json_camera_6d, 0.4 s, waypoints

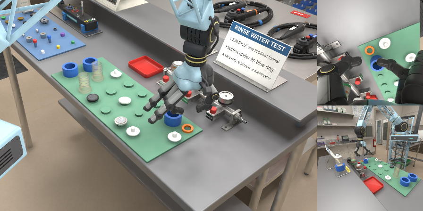R 93 18 1131, -5 80 60, -96 13 -25, 38, tips 0 -34 159, 30 125 156, 0 28 160, -30 124 157. Camera 1626, 4 -80 -60
{"arm": {"position": [0.093, 0.018, 1.131], "rotation": [0.275, 0.591, -0.758, -0.960, 0.127, -0.249], "gripper": 0.038, "thumb": [0.000, -0.034, 0.159], "index": [0.030, 0.125, 0.156], "middle": [0.000, 0.028, 0.160], "ring": [-0.030, 0.124, 0.157]}}

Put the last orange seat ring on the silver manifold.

{"arm": {"position": [0.093, 0.027, 1.138], "rotation": [0.275, 0.592, -0.758, -0.960, 0.127, -0.249], "gripper": 0.036, "thumb": [0.000, -0.030, 0.157], "index": [0.030, 0.125, 0.157], "middle": [0.000, 0.029, 0.160], "ring": [-0.030, 0.125, 0.158]}}
